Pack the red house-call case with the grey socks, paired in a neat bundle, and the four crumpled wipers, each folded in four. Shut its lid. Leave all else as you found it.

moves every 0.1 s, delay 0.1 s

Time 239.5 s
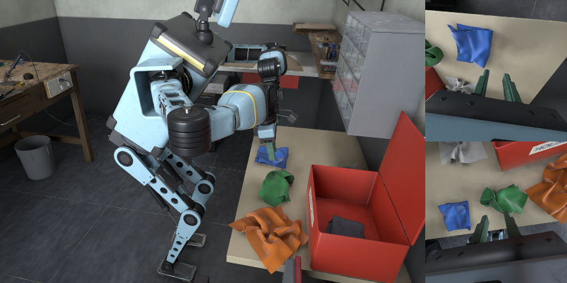C529 R551635472524597503478508403034e495580410 L567637542523596483538507592030e573589628

R507503536500503501500 L508500524500501500500
R507503536499503501500 L508499524499501499500
R507504536499503501500e538498523 L508500525
R508506535499503501500e537497527 L508500525
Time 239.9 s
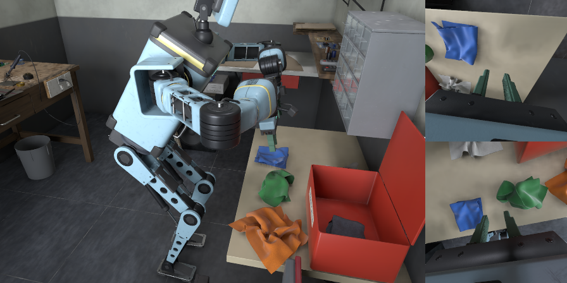C529 R555637487523597501474507404034e512580419 L571637553523596482539508592030e569589640

R507509535498503501500 L508500525500501499500
R507510534498503501500 L509500524499501499500
R507511534498504502500 L510501524499501499500
R507511534497504502500 L510502523e485498527
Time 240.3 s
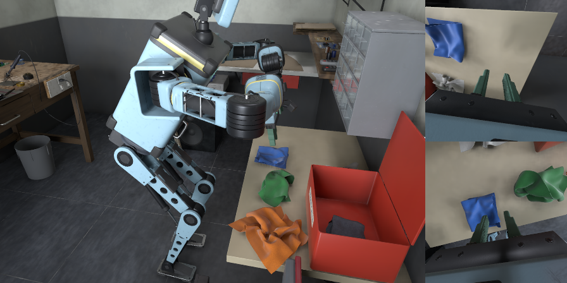C529 R558640502521598497469503405034e527581432 L575637563524595481540509591030e563590652

R507511535497503502500 L511503524499501499500e483497526
R507512533498503502500 L512503523499501499500
R506514532498503502500 L512503523499502499500
R506518530497503502500e519507537 L511503523
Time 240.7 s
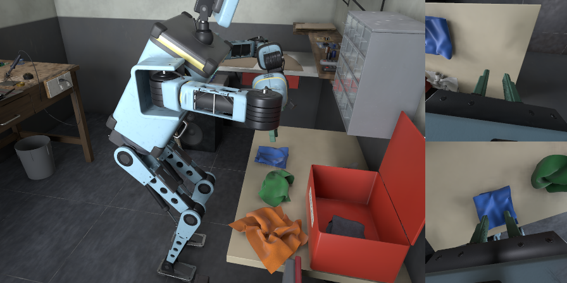C529 R561646517517598492464498407034e538584448 L579639573525595479541509591030e556589663

R505521527497502501500 L511503523499501498500
R504518520497501501500 L509502518
R503513514 L506501511
R502507507 L503501505
